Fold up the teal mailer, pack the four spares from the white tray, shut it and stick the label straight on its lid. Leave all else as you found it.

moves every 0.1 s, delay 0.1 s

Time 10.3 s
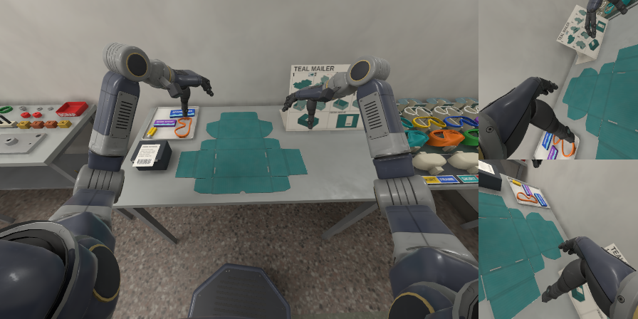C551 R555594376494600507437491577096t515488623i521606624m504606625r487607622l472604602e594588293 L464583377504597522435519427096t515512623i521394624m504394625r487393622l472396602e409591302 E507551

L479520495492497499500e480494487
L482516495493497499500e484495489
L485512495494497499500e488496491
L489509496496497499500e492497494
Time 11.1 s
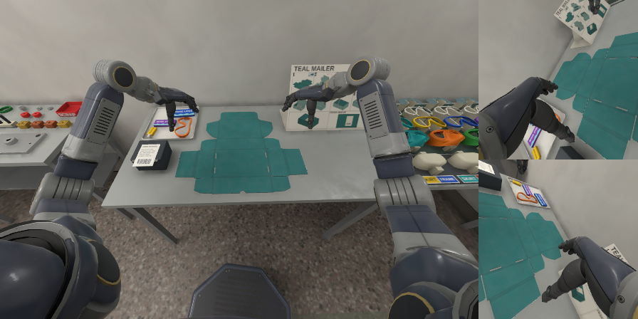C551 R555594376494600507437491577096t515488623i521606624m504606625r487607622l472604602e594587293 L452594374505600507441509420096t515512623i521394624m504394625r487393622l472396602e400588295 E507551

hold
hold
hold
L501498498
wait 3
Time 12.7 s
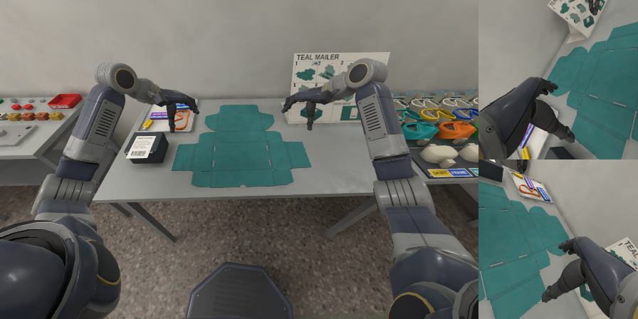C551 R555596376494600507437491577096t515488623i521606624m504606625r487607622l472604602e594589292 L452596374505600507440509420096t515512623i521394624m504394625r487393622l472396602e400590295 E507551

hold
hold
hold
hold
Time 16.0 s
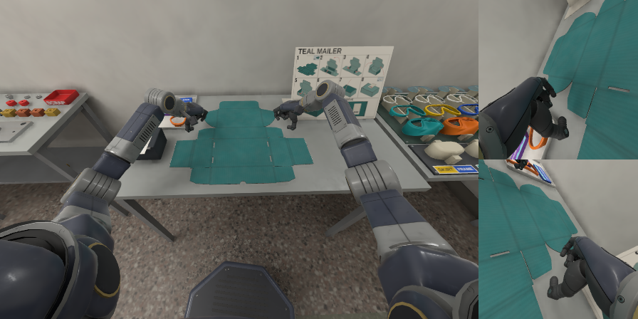C551 R550624399495600506437492577030t516516608i516578608m506543574r490540566l478539560e579586301 L456624397488598518441508420027t516483612i517425607m506456574r490460566l479461559e411595300 E507551

R500516500t500500499i500499500r500501500 L501516500t500494496i501505499m500500499r500500499l500500499
R500509498t500503499i500497499m500500499r500500499l501500499 L500509498t500501495i499496501m500500501r500500501l500500501
R500506498t500500499i500501500m500501500r500500501 L500505498
Rt501500499i500501500m500500501r500500501 Lt500503499
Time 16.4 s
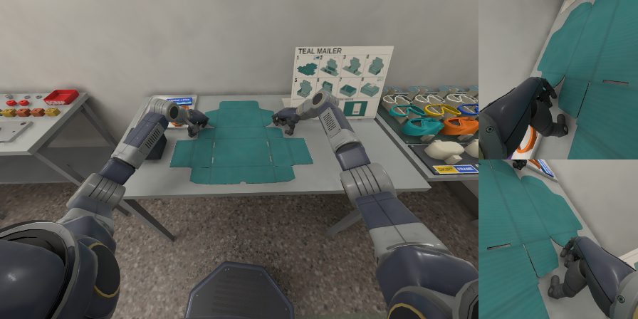C551 R550629399495600507437492577027t516518607i516575607m506543574r490540566l479539559e578588301 L456629397488598519441509420024t516480607i517426607m506457574r490460566l479461559e412597299 E507551

Ri500501500m500500501r500500501 L501501500
Lt500501500
hold
R498502499r500500499 L501500500
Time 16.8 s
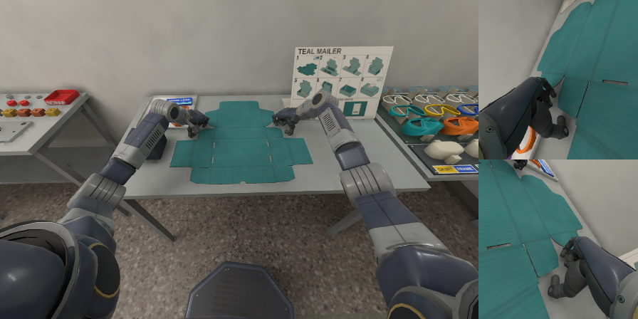C551 R550629399495600507437492577028t516518606i516576607m506544575r490540567l479539559e577588301 L456629397488597519441509420027t516482606i516424608m506457574r490460566l479461560e412598300 E507551

R495501499 L504499501
R492500499 L508499501
R491500499l500500501 L508498501
R492499499 L506497500
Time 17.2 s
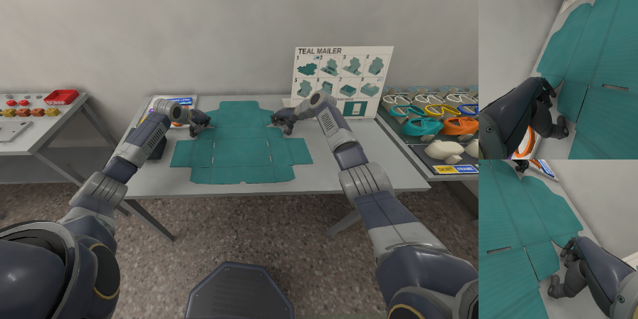C551 R548629399495600507437492577028t515517606i516576607m506544575r490540566l479539559e577588301 L458629398488597519441508420028t515483607i516424608m506457574r490460566l479461560e413597301 E507551

R494497498t501499500 L505495499501501499500
R495494498501499501500 L505493498500501498500t503500499
R496491498t504500500 L504491498500501497500t504499499
R496489498501499502500 L505490499500501496500
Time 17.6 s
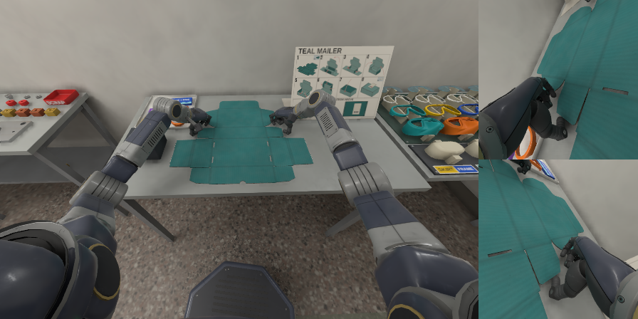C551 R547628399495600507436491577029t514516607i516576607m506544575r490540566l479539560e577588301 L459628398490598519440509420029t513484607i516424608m506457574r490460566l479461560e413597301 E507551

R495488498502499502500t505501499 L505489498499501496500t505499499
R493487498502499502500t505502499 L507488498499502496500
R491486498501499502500 L509486498499502495500t505498499
R489484498502499502500 L511485499499502494500t506498499
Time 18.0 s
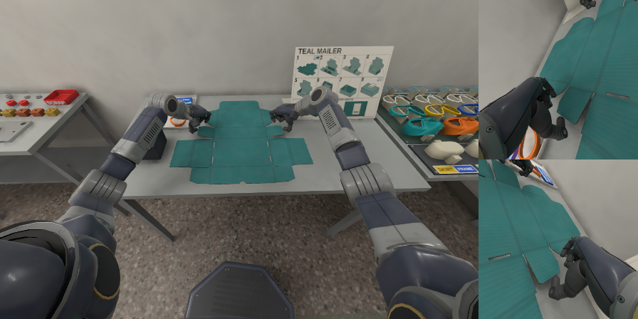C551 R546623399493599509435488575029t514516607i516576607m506544575r490540566l479539560e577588301 L460622398497598518439512422028t514484607i516424608m506457574r490460566l479461560e413595302 E507551

R486484498502499503500t506502499 L513485499499502493500
R485486498502498503500 L515486499499503493500t506498499
R482487498502498503500 L517489499498503493500t506499499
R480490498502498502500t506501499e498499501 L519491499498503493500
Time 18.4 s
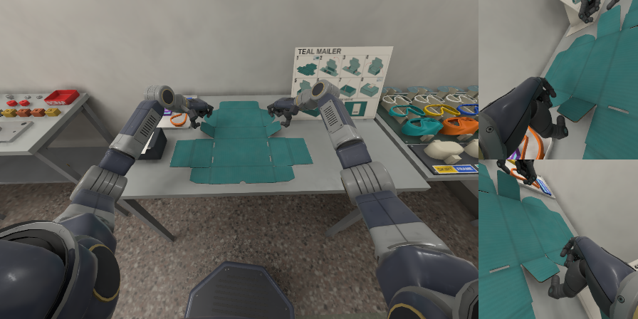C551 R541615400489599513434483573027t516518606i516576607m506544575r490540566l479539560e577587302 L465615398507598516437517424026t516481606i516424608m506457574r490460566l479461560e414593304 E507551

R479493498502498502500 L520493499500503494500e505498505
R479495498502498503500 L521495499501503496500
R478497498502498503500 L521497498502502497500t503502500
R478499497502498503500t501497501 L522498498503502497500t502503501
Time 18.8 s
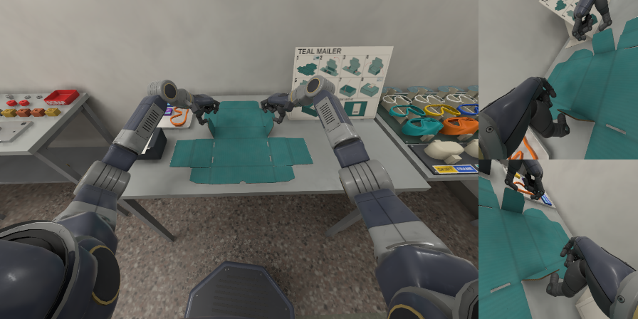C551 R533611399485598516432479570025t520520605i516576607m506544575r490540566l479539560e576587302 L474611398514598517435522427025t519480605i516424608m506457574r490460566l479461560e416592306 E507551

R479502497503498503500t500497501 L522500498503502497500t501504501
R479504497503498503500t499496501 L521502498503502498500t500504501
R480506497502498502500t498496501 L520503499503502498500t499502500
R482506497503498503500t498497501 L519504499502502497500t498501500
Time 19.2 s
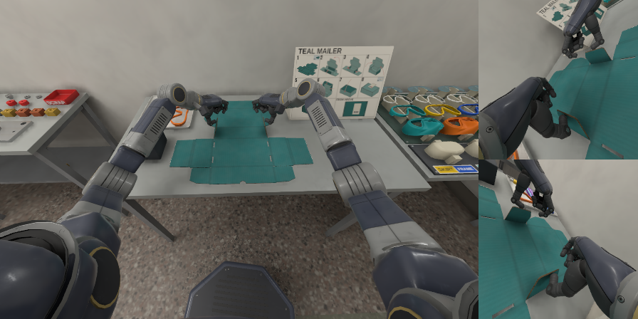C551 R524612399481597518431474567028t519517607i516576607m506544575r490540566l479539560e573589302 L483612397518596520434527430028t519484607i516424608m506457574r490460566l479461560e420595306 E507551

R483506497503498503500t498498500 L517506499502502497500
R489501497502499502500t498499500 L511502498502501498500t498500500
R501487499 L499488499502500499500t498500499
R506479494502502500500t499500500 L491480498502502500500e493490503
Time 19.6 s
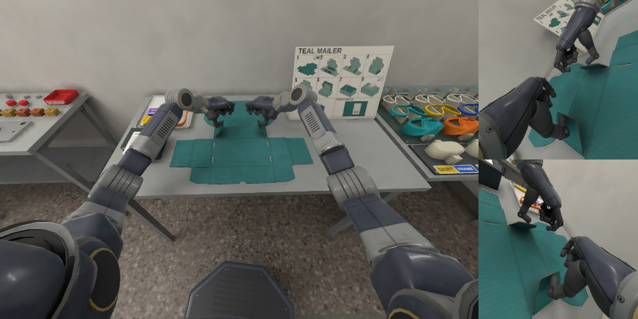C551 R519612398478595521430470565030t516516607i516576607m506544575r490540566l479539560e571591301 L487612397521595522434531432028t517484607i516424608m506457574r490460566l479461560e421596306 E507551

R500483482504506499500 L489484496504508501500t499500499
R493490471506510497500t500501499 L490492495506512502500t500499500
R488492465508513497500e513527478 L489496495507514503500
R485493461509514497500 L489496495508515503500
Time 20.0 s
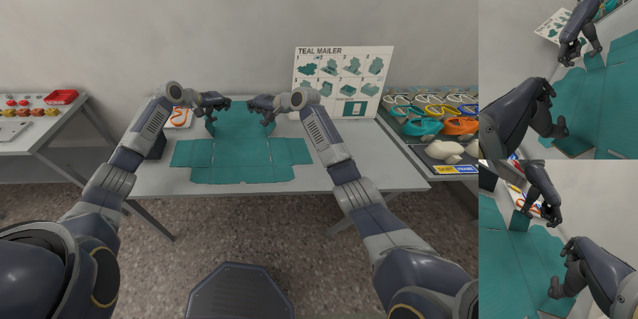C551 R518606390484594530437467570029t516516607i516576607m506544575r490540566l479539560e576597296 L483607396522594525425533443027t516483607i516424608m506457574r490460566l479461560e419594306 E507551

R482495459510513498500 L488495495508516503500
R480498459510513498500 L488495495507516503500
R477501458510514498500 L488496495508516503500
R476503458510514498500 L488496494508516503500
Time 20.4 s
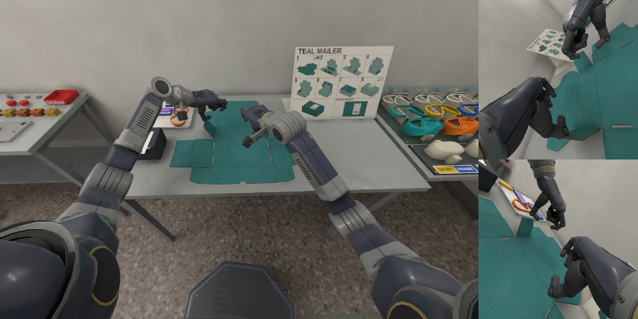C551 R509605371496588548453456577028t516517606i516576607m506544575r490540566l479539560e573614283 L477605395526591532411535471027t516482607i516424608m506457574r490460566l479461560e417594306 E507551

R475504458510514498500 L488495494508516504500
R476504458510514498500 L488495495508516504500
R476504458510514498500 L488496495507516503500
R476505458511514498500e478509489 L489496495507516503500
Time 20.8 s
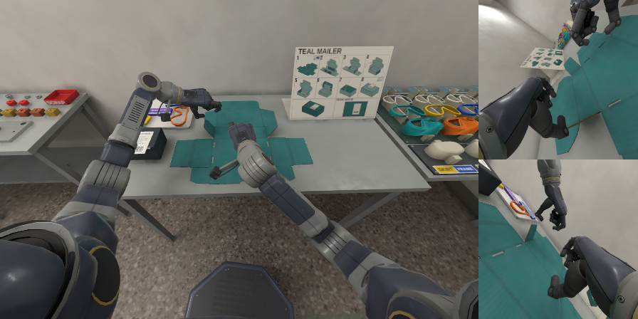C551 R500606355508580559467446578028t516517606i516576607m506544575r490540566l479539560e565621276 L472604393529589535406533494027t516482607i516424608m506457574r490460566l479461560e417592307 E507551

R476508457511513499500 L489496495508516504500
R477511457511511499500 L489495495508515503500
R479515457510508500500 L493496496505510502500
R481518459510506501500
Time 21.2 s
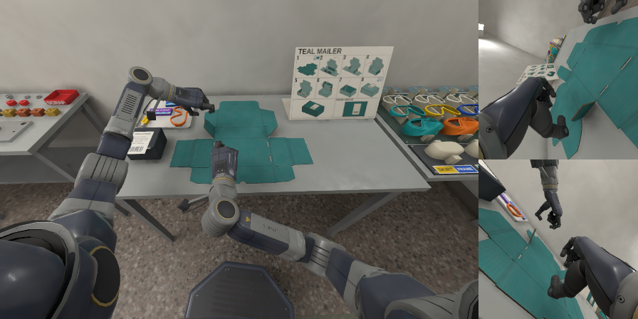C551 R489611334520568570481432571028t516517606i516576607m506544575r490540566l479539560e555626268 L467602392534586538406528521027t516482607i516424608m506457574r490460566l479461560e417587309 E507551

R489513474506503501500
R497504491
R501500499500500500500
hold
